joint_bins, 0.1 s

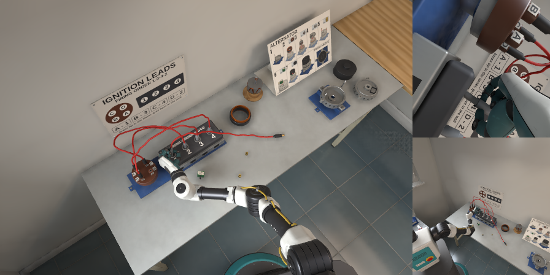R joints 0 46 59 -48 -54 27, 323 -773 136, -41 -90 -14, 91 -42 0, 3, tips 18 33 107, 19 58 108, 7 45 62, -10 43 56, -22 42 51. Torso joints 450. Base. Camera 294 -216 1374, -10 -42 -90, -97 24 -1

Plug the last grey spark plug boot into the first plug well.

128 128 128 128 128 128 0 128 128 128 128 128 128 128 128 128 128 128 128 128 128 128 128 128 128 128
